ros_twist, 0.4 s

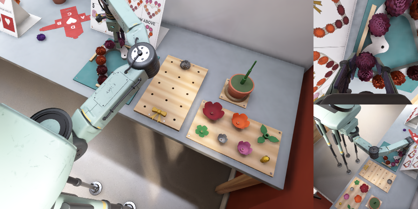R 779 174 889, 0 0 -100, -94 -34 0, 49. Base. Camera 194 -352 1590, 43 23 -87, 46 -89 -1

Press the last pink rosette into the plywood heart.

twist: {linear: {x: 0.001, y: -0.002, z: -0.011}, angular: {x: 0.00, y: 0.00, z: 0.00}}
gripper: {position: 0.043}
cmd_vel: {linear: {x: 0.000, y: 0.000}, angular: {z: 0.000}}
